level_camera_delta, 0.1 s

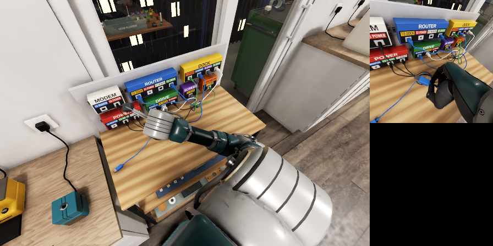R -121 501 360, -37 93 6, 32 7 94, 0, tips 18 39 105, 19 54 107, 6 46 62, -10 42 56, -22 42 51. Base. Head -46 52. Camera 672, 0 79 62, 100 0 0

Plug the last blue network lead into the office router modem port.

R516492521498516498501t502513492i503487492m500500500r500500500l500500500 B500500500
